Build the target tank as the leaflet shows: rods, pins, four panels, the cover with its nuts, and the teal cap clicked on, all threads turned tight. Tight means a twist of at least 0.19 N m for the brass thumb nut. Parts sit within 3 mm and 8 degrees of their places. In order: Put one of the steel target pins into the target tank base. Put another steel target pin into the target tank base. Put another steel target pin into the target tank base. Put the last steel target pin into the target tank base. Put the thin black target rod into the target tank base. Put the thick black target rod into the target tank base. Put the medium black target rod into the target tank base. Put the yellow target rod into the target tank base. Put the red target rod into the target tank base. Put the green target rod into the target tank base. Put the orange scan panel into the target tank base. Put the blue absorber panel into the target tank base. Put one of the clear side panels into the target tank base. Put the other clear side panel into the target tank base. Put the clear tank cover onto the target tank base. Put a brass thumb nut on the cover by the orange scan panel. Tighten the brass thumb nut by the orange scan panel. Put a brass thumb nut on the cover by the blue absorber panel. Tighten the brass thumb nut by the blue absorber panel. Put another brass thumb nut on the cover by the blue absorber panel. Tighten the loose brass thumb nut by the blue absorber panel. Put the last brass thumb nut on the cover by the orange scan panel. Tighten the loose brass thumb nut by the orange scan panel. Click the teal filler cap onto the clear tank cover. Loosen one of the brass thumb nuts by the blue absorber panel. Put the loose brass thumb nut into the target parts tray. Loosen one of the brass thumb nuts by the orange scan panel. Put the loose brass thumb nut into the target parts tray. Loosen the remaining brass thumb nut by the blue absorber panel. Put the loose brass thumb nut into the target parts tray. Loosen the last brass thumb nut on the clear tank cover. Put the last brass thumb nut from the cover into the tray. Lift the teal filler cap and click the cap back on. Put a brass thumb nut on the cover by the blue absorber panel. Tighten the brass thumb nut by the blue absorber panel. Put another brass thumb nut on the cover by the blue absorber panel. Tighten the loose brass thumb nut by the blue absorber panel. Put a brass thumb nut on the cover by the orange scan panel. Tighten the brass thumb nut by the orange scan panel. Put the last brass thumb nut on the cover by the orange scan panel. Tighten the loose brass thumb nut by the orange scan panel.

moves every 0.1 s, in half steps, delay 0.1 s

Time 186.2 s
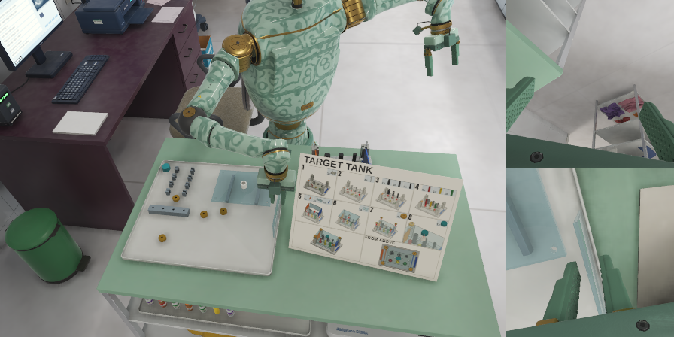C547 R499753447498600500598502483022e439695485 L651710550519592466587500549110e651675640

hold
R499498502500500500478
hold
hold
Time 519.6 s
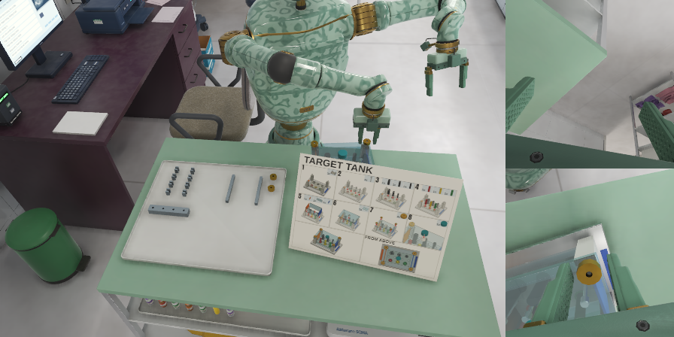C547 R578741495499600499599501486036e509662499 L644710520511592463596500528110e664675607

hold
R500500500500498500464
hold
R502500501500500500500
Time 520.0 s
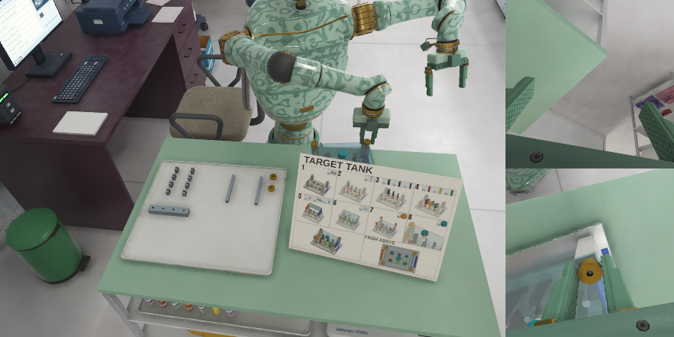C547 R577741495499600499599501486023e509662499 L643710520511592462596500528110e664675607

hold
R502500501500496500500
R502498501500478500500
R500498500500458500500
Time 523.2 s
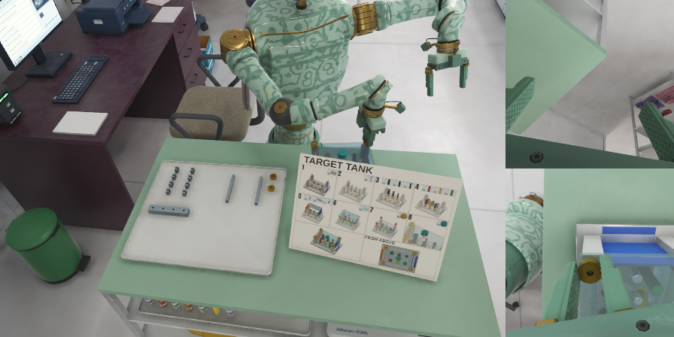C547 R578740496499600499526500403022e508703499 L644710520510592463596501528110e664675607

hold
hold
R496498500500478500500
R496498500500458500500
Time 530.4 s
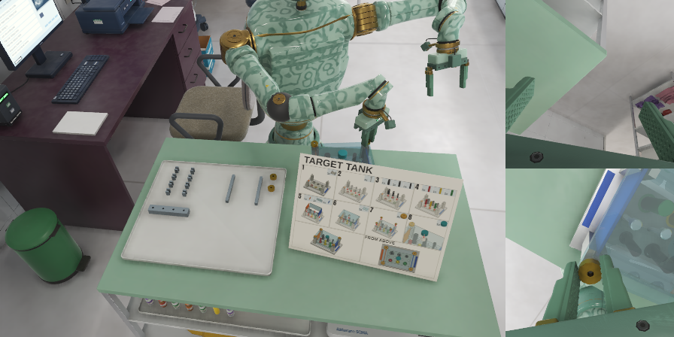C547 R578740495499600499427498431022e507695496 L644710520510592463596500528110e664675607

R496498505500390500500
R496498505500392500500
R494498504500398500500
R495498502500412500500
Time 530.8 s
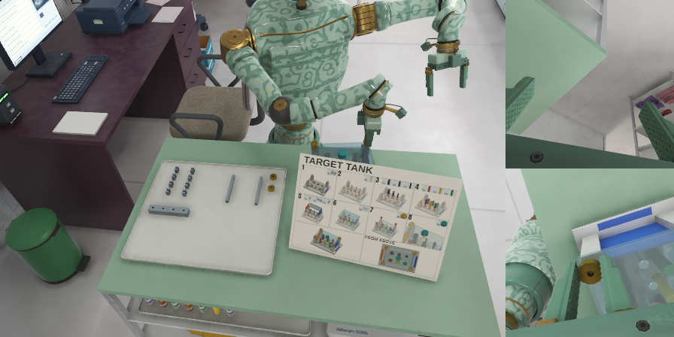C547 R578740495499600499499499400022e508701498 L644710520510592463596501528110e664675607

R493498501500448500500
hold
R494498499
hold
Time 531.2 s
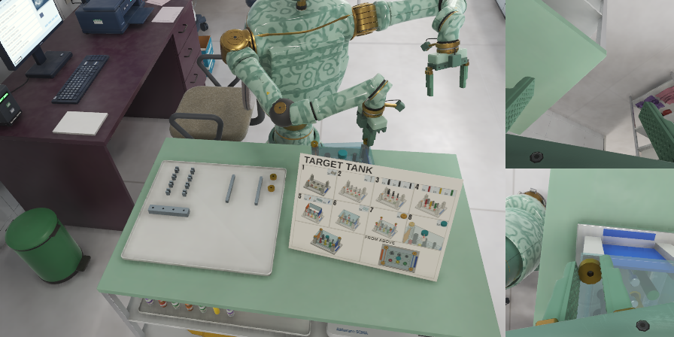C547 R578740496500600499530499405022e508704499 L644710520510592463596501528110e664675607

R494498499499496502500
R494498499499476502500
R494498499499460502500
R494498499499470502500
hold
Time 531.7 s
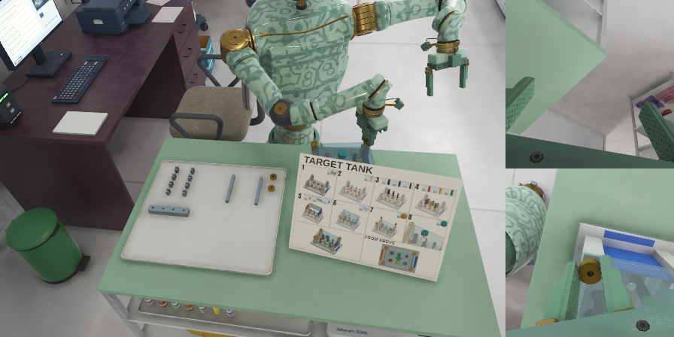C547 R578740496500600499544500410022e509705500 L644710520510592463596501528110e664675607

hold
R494498498499500502514
hold
hold
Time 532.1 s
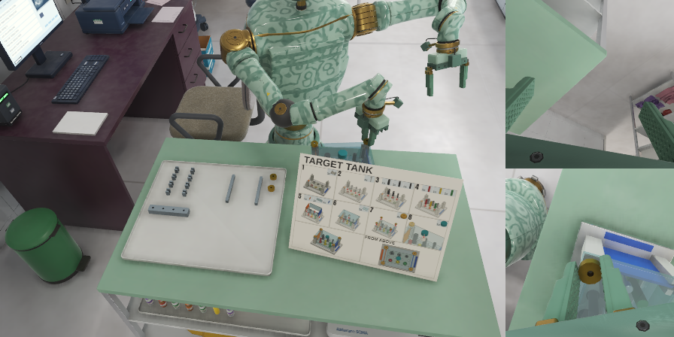C547 R578740496500600499548500412023e509705500 L644710520510592463596501528110e664675607

hold
R499500502500506500500
R499500502500542500500e499494497
R500500500502584501500
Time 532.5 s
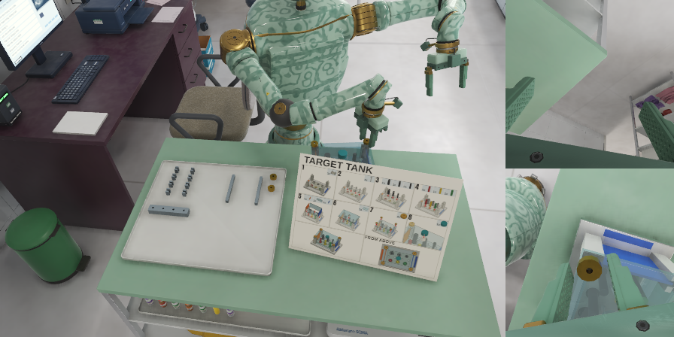C547 R578740495499600499547500412036e508705500 L644710520510592463596500528110e664675607

R500498500502604501500
R499498502500606500500
R499498502500606500500
R500498500500604500500e495478491
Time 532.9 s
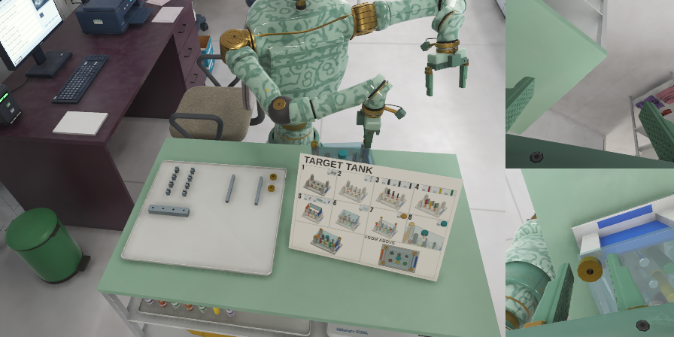C547 R578740495499600499479499402036e507700497 L644710520510592463596500528110e664675607

R500498500500606500500
R499498502500606500500
R499498502500604500500
R499498502502606501500
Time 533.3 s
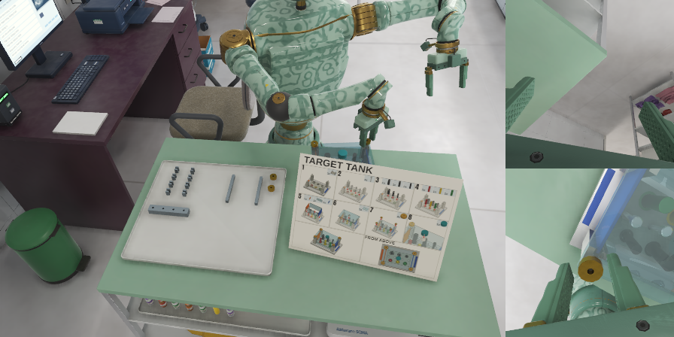C547 R578740495499600499416499446036e506694496 L644710520510592463596500528110e664675607

R500498500502606501500
R500498500500606500500
R499500502500606500500
R499500502500604500500
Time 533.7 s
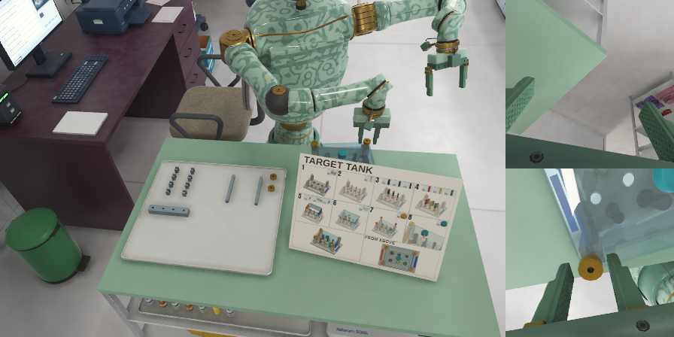C547 R578740495499600499403499523036e506687494 L644710520511592463596500528110e664675607

R499498502500604500500
R499498502502606501500
R499498502502606501500
R499498502500604500500
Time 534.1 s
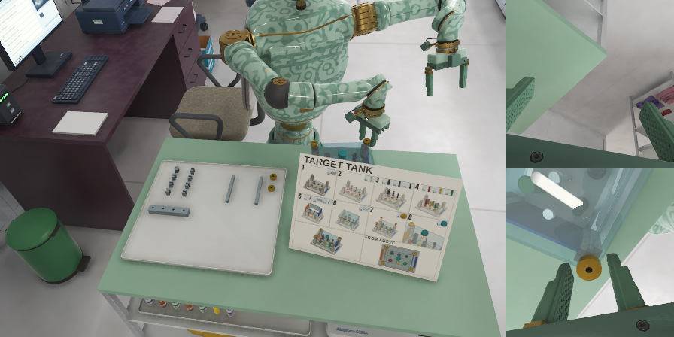C547 R578740495499600499448500585036e506680494 L644710520511592463596500528110e664675607

R499498502500604500500
R499498502500606500500
R500500500500602500500
R500500500500598500500
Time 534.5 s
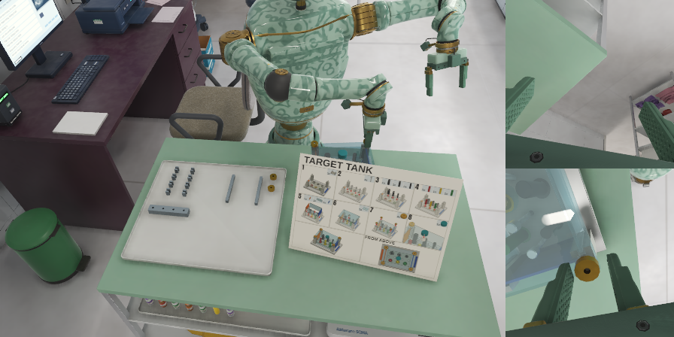C547 R577740495499600499524501597036e507673495 L644710520511592463596500528110e664675607

R499498502501586498500
R499498502501570498500
R499498502502554501500
R500498500502538501500
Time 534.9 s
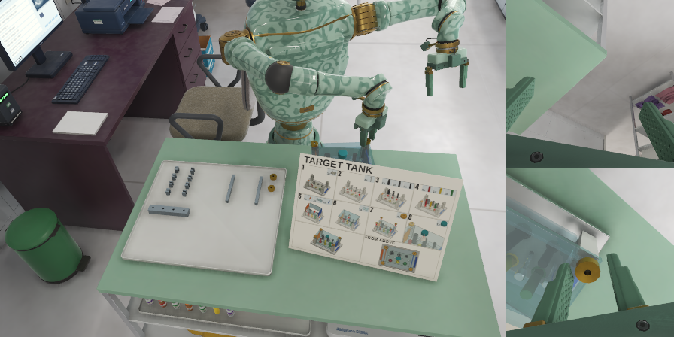C547 R577740495499600499578501563036e507668496 L644710520511592463596500528110e664675607

R500498500500520500500
hold
R499500502
R499500502500498500464
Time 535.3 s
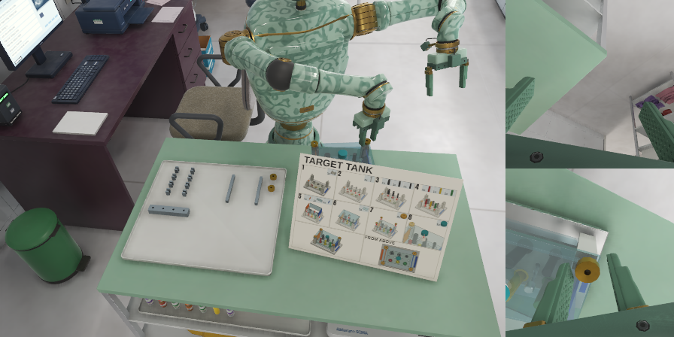C547 R578740495499600499588501548036e508666497 L644710520511592463596500528110e664675607

hold
hold
hold
R503498503501496498500
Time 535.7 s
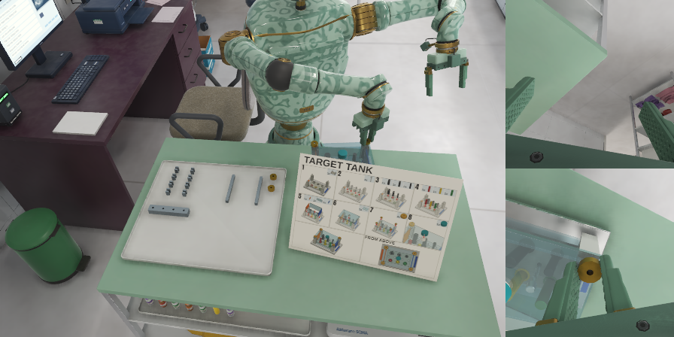C547 R577740495498600499587502548022e508666497 L643710520511592463596500528110e664675607

R504498502501478498500
R502498501501460498500
R502498501501450498500
R501498498501444498500
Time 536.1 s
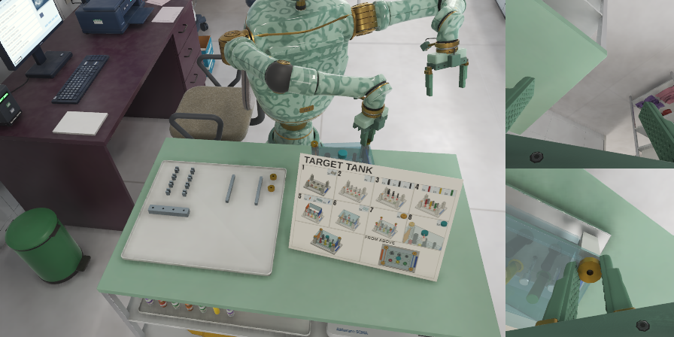C547 R577740495498600499576502565022e507668496 L644710520511592463596500528110e664675607

R501498498501426498500
R503498499500408500500
R502498501501398498500
R502498501501396498500
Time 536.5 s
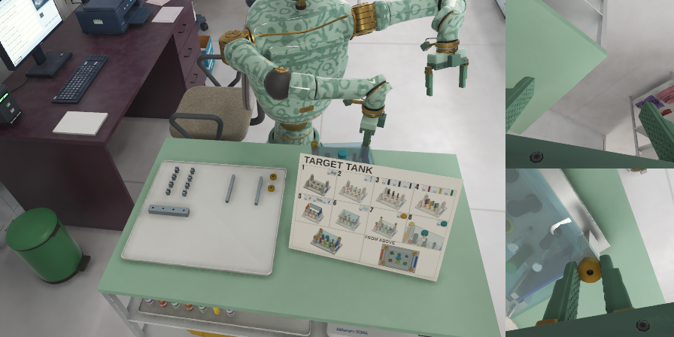C547 R577740495498600499528501596022e506673495 L644710520511592462596500528110e664675607

R502498501499396497500
R502498501499396497500
R502498501501396498500
R502498501500396500500
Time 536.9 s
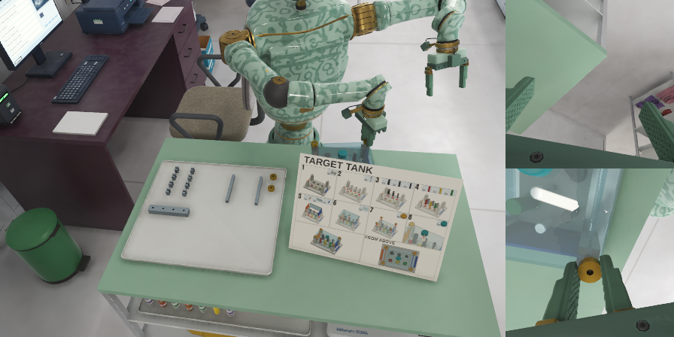C547 R577740495499600499453500588022e505680494 L644710520511592463596500528110e664675607

R501498503498396499500
R501498503501398498500
R501498503501396498500
R501498503501396498500
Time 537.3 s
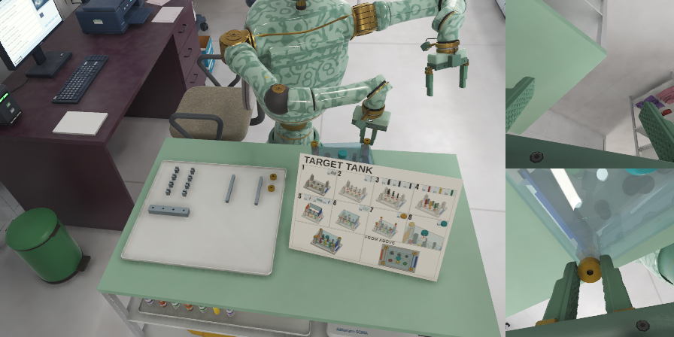C547 R577740495498600500405499531022e506687494 L644710520510592463596500528110e664675607

R501498503500398500500
R500498504499398497500
R498498504501398498500
R498498504500396500500
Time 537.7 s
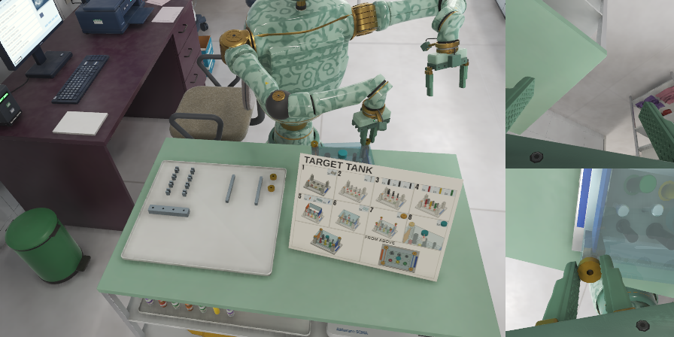C547 R578740495499600499410498456022e506693495 L644710520510592463596500528110e664675607

R498498504500396500500
R498498504500398500500
R497498503500406500500
R497498501500416500500
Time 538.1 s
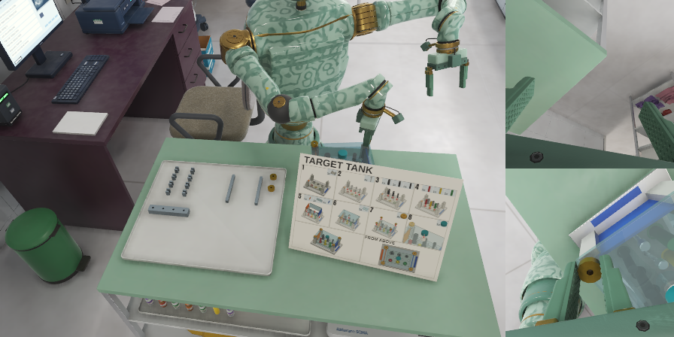C547 R578740495499600499465499406022e507698497 L644710520510592463596500528110e664675607

R497498501500430500500
R497498501500448500500
R497498501500470500500
R497496501
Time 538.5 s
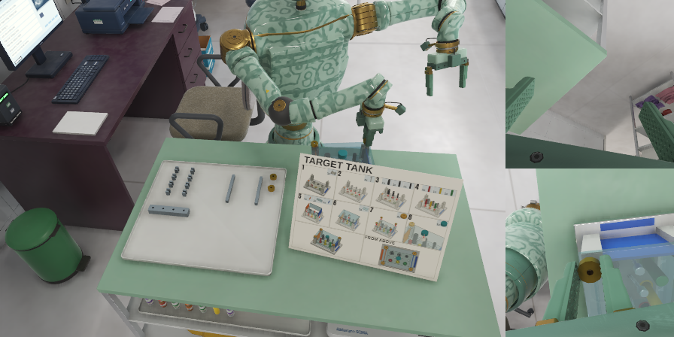C547 R578740495499600499511499401022e508702498 L644710520510592462596500528110e664675607

hold
R497496501
hold
hold
R498486499
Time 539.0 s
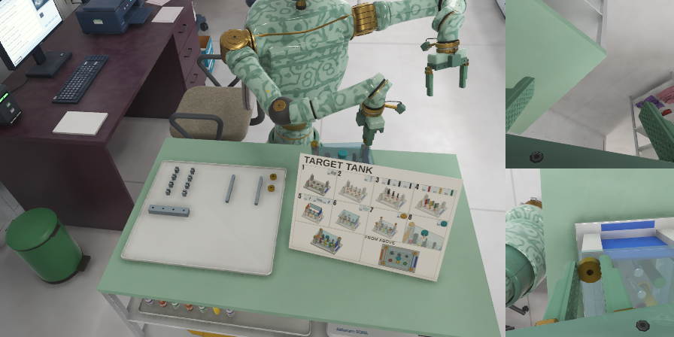C547 R578739495499600499514499401022e508702498 L644710520510592463596500528110e664675607

R497472501500502500500
R488464502500508500500
R478464500500516500500
R460474498502520501500e464482478
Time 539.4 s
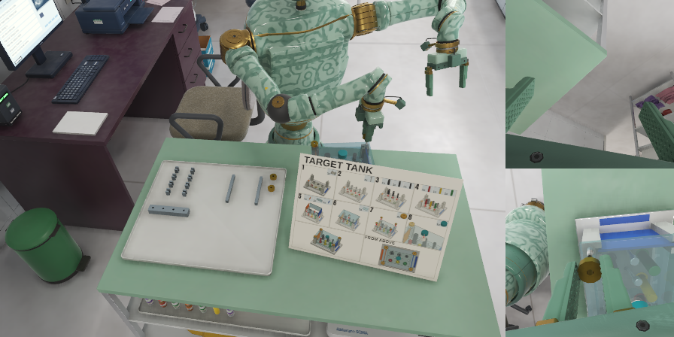C547 R576734495499600499509499400022e507698497 L644710520510592462596500528110e664675607

R441488496502524501500
R420498494502528501500
R405500494502534501500
R398500494502536501500
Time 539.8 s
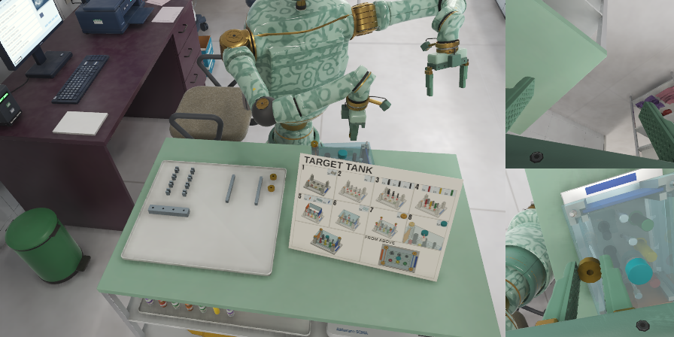C547 R562732494500600499490499400022e495695491 L644710520510592462596501528110e664675607

R397500493501536503500
R398500494501536503500
R399498492502536501500
R399500492502536501500e398494504
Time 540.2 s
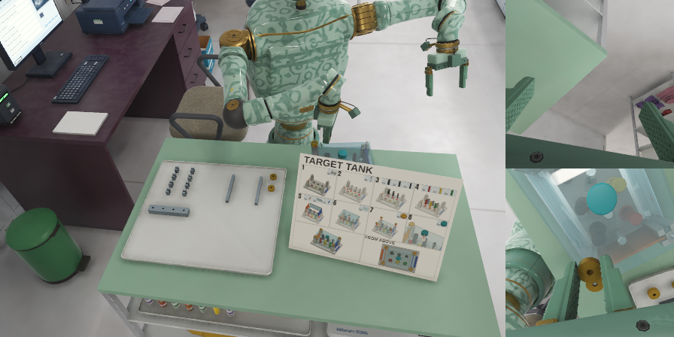C547 R541732492500600499464499407022e473692486 L644710520510592462596501528110e664675607

R398500494502536501500e399496511
R398500494501536503500e399492518
R399500492501536503500
R401500493502536501500
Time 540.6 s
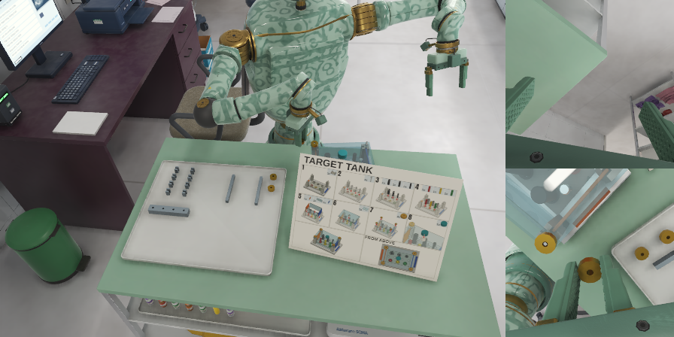C547 R519731491500600500440500420022e451691488 L644710520510592462596501528110e664675607

R401500493500536500500
R399500492500536500500
R399500492502536501500
R399502492502536501500
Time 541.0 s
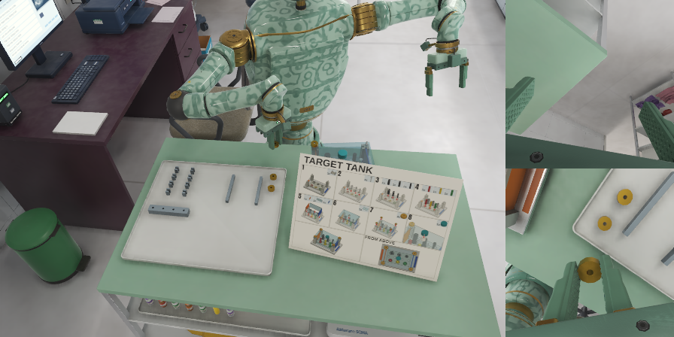C547 R498731489501600500421500439022e429689497 L644710520510592462596501528110e664675607

R401508493499536502500
R414526494499534502500
R429550494500534500500
R457572495500534500500
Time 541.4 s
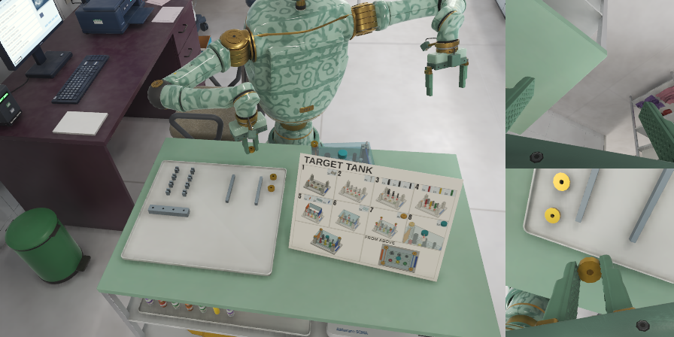C547 R478736487500600500408500461022e412688511 L643710520510592462596501528110e664675607

R479586498500534500500
R496586498500528500500
R500580500498522499500
R500560500498512499500
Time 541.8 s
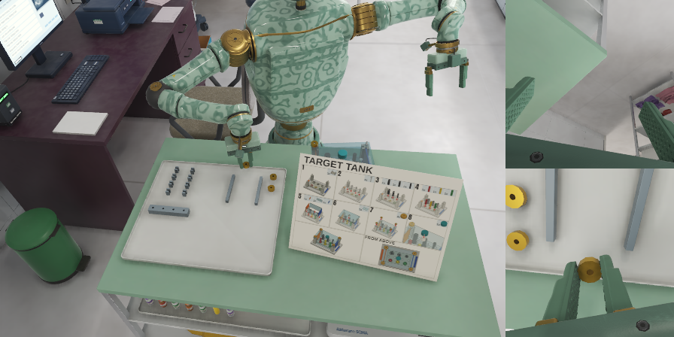C547 R474754487500600501401500483022e408692517 L644710520510592463596500528110e664675607

R502540501
R503518499
hold
R500500500
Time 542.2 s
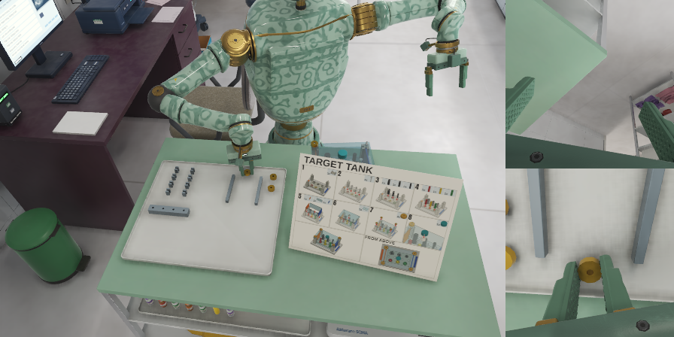C547 R474761487500600500401500487022e409696517 L644710520511592463596500528110e664675607

R499500502
hold
R500506500
R501516498
R502516501
R502510501
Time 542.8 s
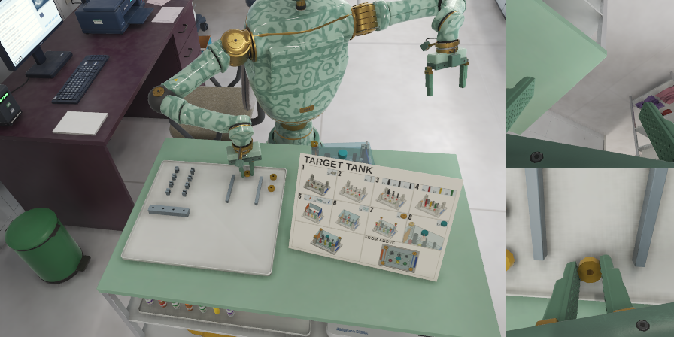C547 R474763487500600500401500486022e409697517 L644710520511592462596500528110e664675607

hold
R500502500500500500516
hold
hold
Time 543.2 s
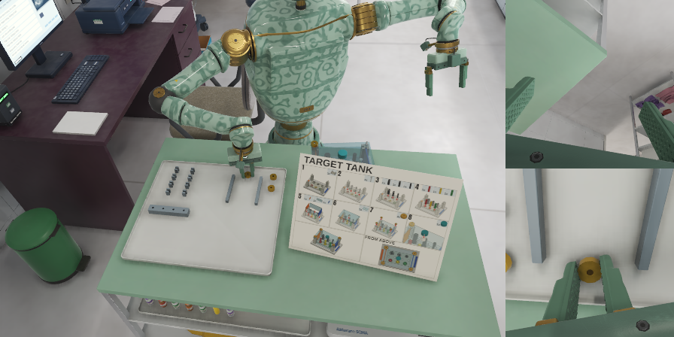C547 R474764487500600500401500486029e409697517 L644710520511592462596500528110e664675607

hold
R499496502
R497484501
R498466499500502500500
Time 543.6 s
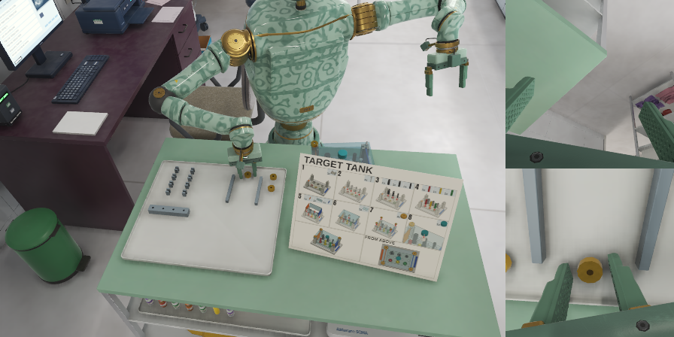C547 R474764487500600500401500486038e409697517 L644710520511592463596500528110e664675607

R500444500500514500500
R501430503500526500500
R501424503502532501500
R501422503502536501500
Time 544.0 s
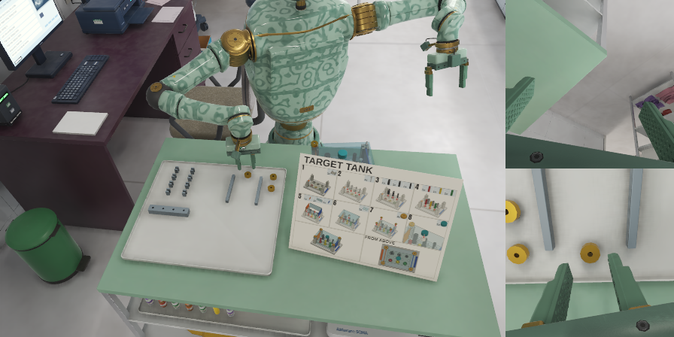C547 R474751487500600500400500499038e408693517 L644710520511592462596500528110e664675607

R507424503502538501500
R517430505502538501500
R538444508502536501500
R559462510502538501500
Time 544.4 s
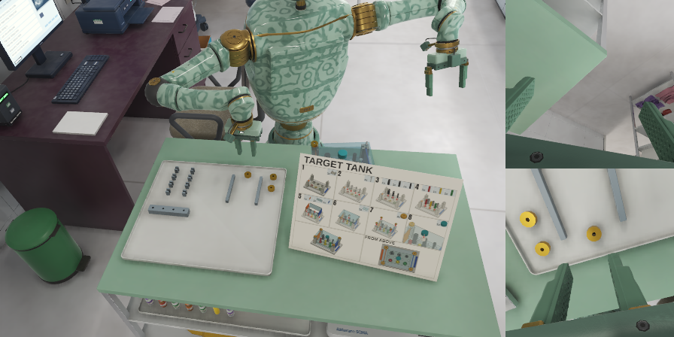C547 R477736487500600500404500527038e409688515 L644710520511592462596500528110e664675607

R573480514502538501500
R576494515501538498500
R574498514501538498500
R577498513501538498500
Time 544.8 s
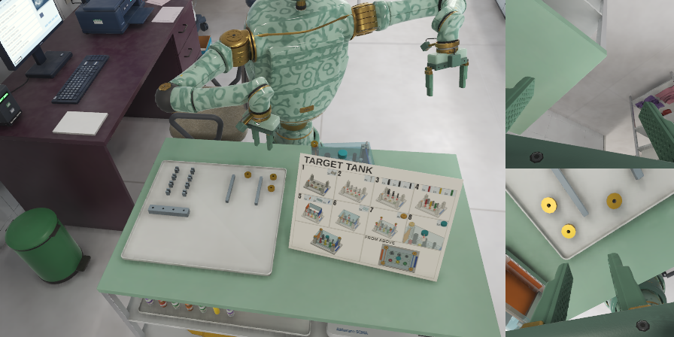C547 R492732490500600500415500553038e420686504 L644710520511592463596500528110e664675607

R579498514503536499500
R577500513503536499500
R576500515500538500500
R576498515500538500500
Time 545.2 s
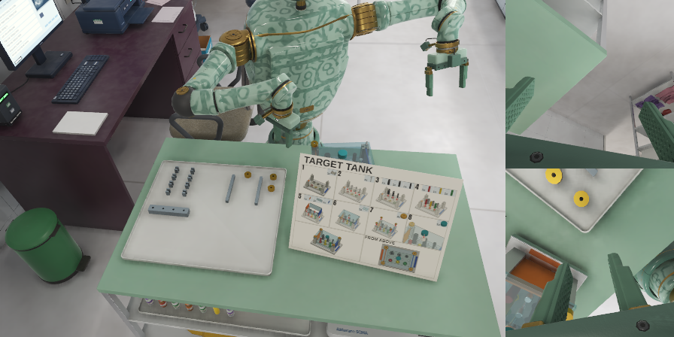C547 R509732493500600501433499575038e435683494 L644710520511592463596500528110e664675607

R576498515501538498500
R577498513501538498500
R571498513501534498500
R560502512501530498500
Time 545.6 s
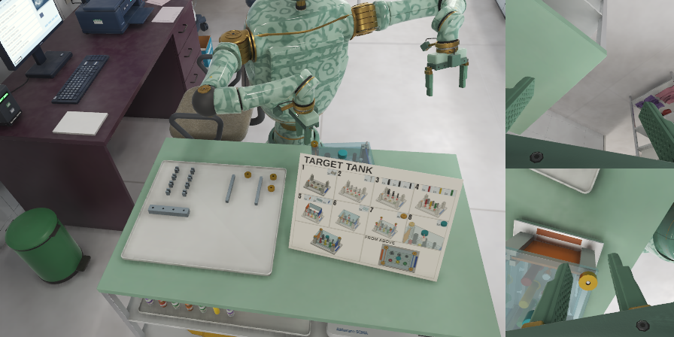C547 R525732495499600500457500590038e452679487 L644710520511592463596500528110e664675607

R540508508501524498500
R520516504501522498500
R508512501500546500500
R502504501500576500500
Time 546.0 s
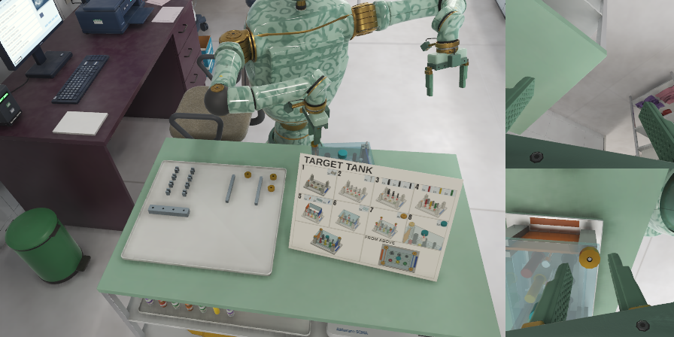C547 R533734497500600501477499597038e461678486 L644710520511592463596500528110e664675607

R500498500500588500500e499476502
R499498502501584498500
R499500502503574499500
R500500500502562501500
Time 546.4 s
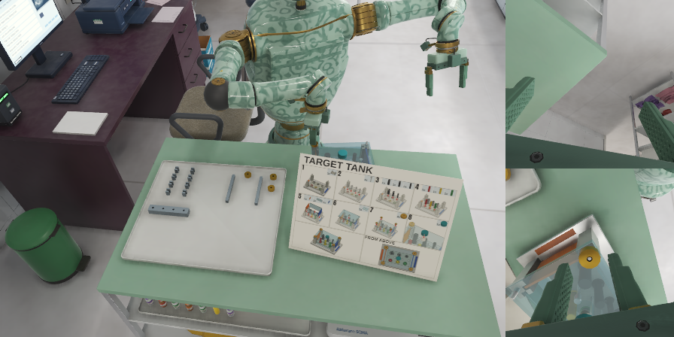C547 R533734497500600500538500593038e462673486 L644710520511592462596500528110e664675607

R500498500500548500500
R499498502500532500500
R499500502500516500500
hold
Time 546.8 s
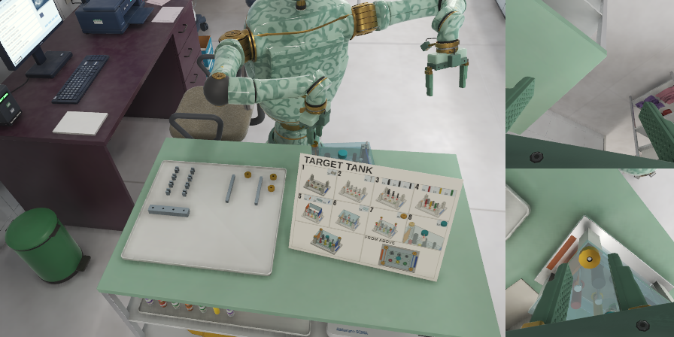C547 R533734497500600500565500576038e462669487 L644710520511592463596500528110e664675607

hold
hold
R497508501
R497518501501500503500
R500522500
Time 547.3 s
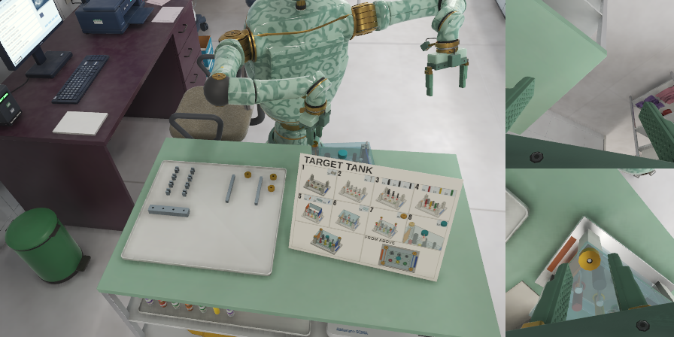C547 R533736497500600500566500576038e462669487 L644710520511592462596500528110e664675607

R502520501
R500516500
R497514501
hold
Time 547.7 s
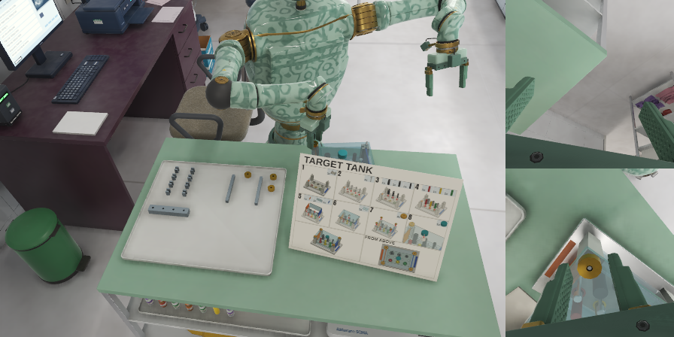C547 R533740497499600500566501576038e463672486 L644710520511592463596500528110e664675607

R499502502
hold
R500500500500500500462
hold
hold
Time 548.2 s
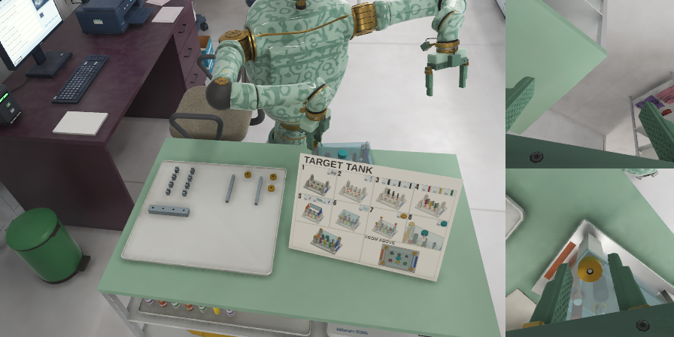C547 R533741497499600500566501576034e463673486 L644710520511592462596500528110e664675607

hold
R500498500500476500500
R500498500500432500500
R499498502498402499500
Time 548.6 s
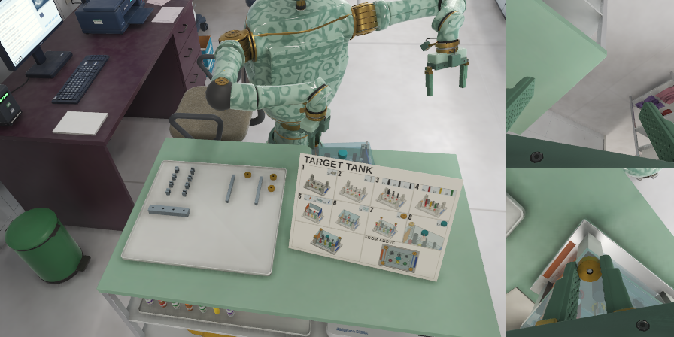C547 R533741497499600500560501580022e463673486 L644710520511592462596500528110e664675607

R499498502498392499500e496540498
R499498502500392500500
R500498500500392500500
R500498500500392500500
